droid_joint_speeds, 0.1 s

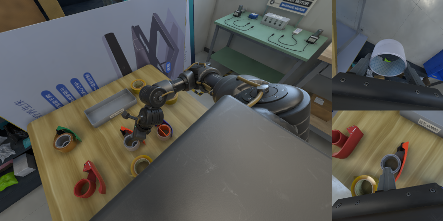R joints 54 38 -80 128 -66 -48 -66, 415 -122 149, 36 35 -86, 71 -71 0, 0. L joints 45 76 -72 101 -48 -25 120, 447 546 112, 33 9 -94, -27 96 0, 80. Torso joints 812. Base. Camera 102 -48 758, 42 -40 -82, -69 -73 0

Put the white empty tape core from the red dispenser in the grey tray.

[0.01, -0.01, -0.01, 0.01, -0.03, -0.01, 0.04, 1.00, 0.00, 0.00, 0.00, 0.00, 0.00, 0.00, 0.00, 0.29, 0.000, 0.000, 0.000, -0.33]
